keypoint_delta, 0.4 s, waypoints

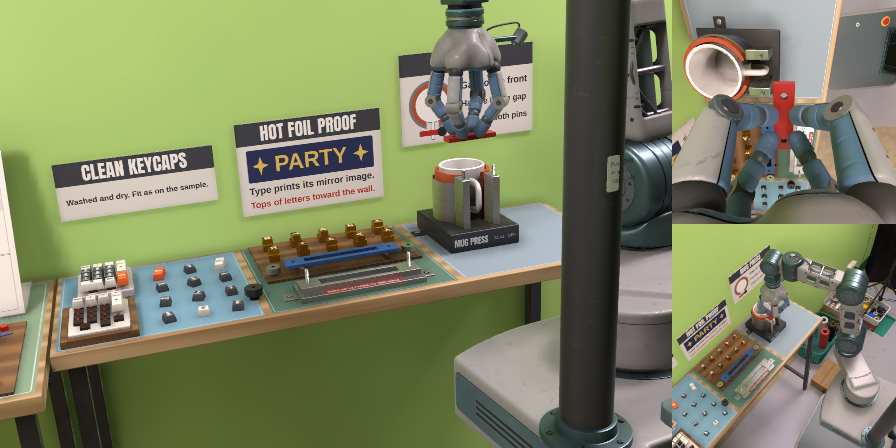R 194 280 1316, 0 100 0, -47 0 -88, 22, tips 0 -21 156, 21 0 156, 0 20 156, -21 0 156. Camera 1351, -2 31 95, 100 7 0

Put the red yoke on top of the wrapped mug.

R500491516494499487508499513t500519490i469500481m500470482r530500482
